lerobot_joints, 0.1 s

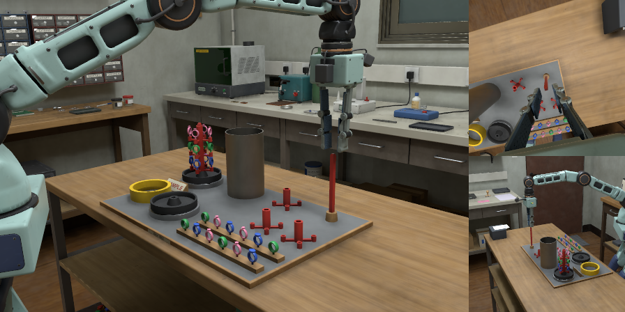R joints -6 57 5 39 -4 84 -16, 697 85 198, 0 0 -100, 42 -91 0, 30. Torso joints 403. Base. Camera 215 -782 429, 27 93 -26, 96 -29 -3
{"j1.pos": -5.6, "j2.pos": 57.1, "j3.pos": 5.1, "j4.pos": 39.5, "j5.pos": -4.5, "j6.pos": 83.5, "j7.pos": -16.0, "grip.pos": 21, "t1.pos": 402.8, "forward.pos": 0.0, "left.pos": 0.0, "turn_left.pos": 0.0}

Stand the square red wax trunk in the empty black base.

{"j1.pos": -5.6, "j2.pos": 57.4, "j3.pos": 5.1, "j4.pos": 40.4, "j5.pos": -4.5, "j6.pos": 82.4, "j7.pos": -15.9, "grip.pos": 21, "t1.pos": 402.7, "forward.pos": -0.1, "left.pos": 0.0, "turn_left.pos": 0.0}
